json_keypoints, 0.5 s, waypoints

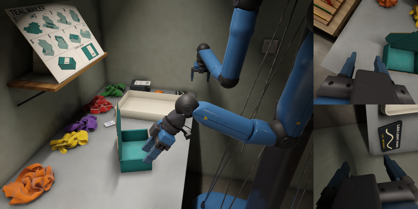R 106 -615 975, -8 -25 -97, 97 -26 -1, 94. L 528 139 1022, 57 0 -82, 0 -100 0, 50. Base. Camera 573 732 1548, -11 -87 -48, -99 12 1
{"right": {"points": [115.5, -586.0, 1091.0, 51.2, -600.7, 975.7, 161.2, -630.2, 974.4]}, "left": {"points": [459.6, 139.2, 1120.7, 528.3, 104.2, 1022.2, 528.4, 174.5, 1022.4]}, "base": [0.0, 0.0, 0.000]}

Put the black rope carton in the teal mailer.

{"right": {"points": [116.4, -585.6, 1091.0, 52.0, -600.3, 975.8, 162.0, -629.8, 974.4]}, "left": {"points": [460.7, 139.5, 1120.1, 529.3, 104.6, 1021.6, 529.3, 174.8, 1021.8]}, "base": [2.0, -72.6, 0.165]}
